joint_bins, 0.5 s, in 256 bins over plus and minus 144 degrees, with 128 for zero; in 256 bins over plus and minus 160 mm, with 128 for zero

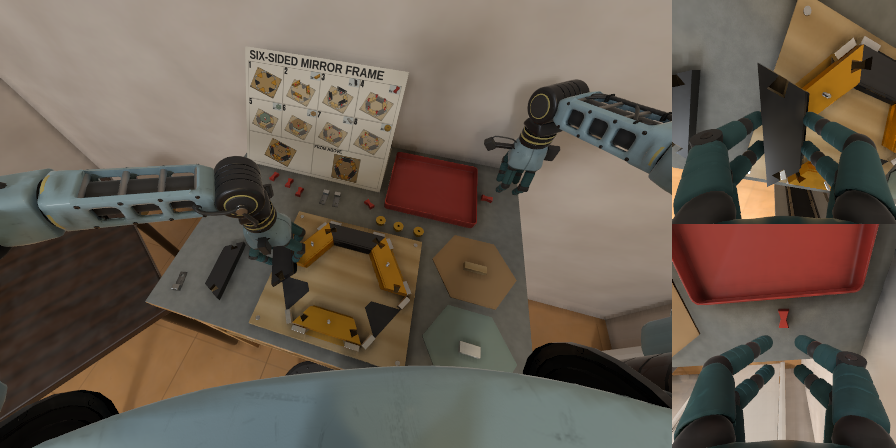R joints 88 58 -105 64 89 -78 32, 521 -486 78, -6 -13 -99, 90 -43 0, 22, tips 19 -19 131, 19 19 131, -19 19 131, -19 -19 131. L joints 84 42 -101 120 -101 73 -11, 379 86 80, 1 -11 -99, -2 -99 11, 38, tips 19 27 130, 19 -27 130, -19 -27 131, -19 27 131. Torso joints 754. Base. Head -5 58. Camera 123 -7 589, 53 -5 -85, -9 -100 0

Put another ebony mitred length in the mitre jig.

128 128 128 128 128 128 128 50 128 128 128 128 128 128 128 128 128 128 128 128 126 126 125 133 121 127 142 51 128 129 128 128 127 128 128 128 128 128 128 128 127 128 128 128 128 128
